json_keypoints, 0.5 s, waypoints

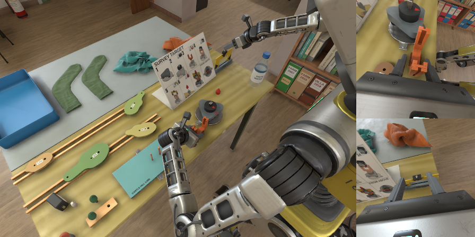R 637 -308 154, 70 6 -71, 9 -100 0, 55. L 387 126 36, 9 -77 -63, -99 -11 0, 44. Base. Camera 70 479 774, 46 -36 -81, -61 -79 0
{"right": {"points": [552.6, -315.4, 239.8, 633.3, -270.7, 154.3, 640.1, -345.3, 154.6]}, "left": {"points": [376.4, 218.8, 111.2, 355.2, 122.4, 35.9, 418.5, 129.5, 36.0]}, "base": [0.0, 0.0, 0.000]}

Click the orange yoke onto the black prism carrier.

{"right": {"points": [552.4, -315.2, 239.6, 632.9, -270.4, 154.1, 639.8, -345.1, 154.4]}, "left": {"points": [376.4, 218.8, 111.3, 376.4, 124.8, 36.0, 397.4, 127.1, 36.0]}, "base": [-0.6, -0.1, 0.000]}
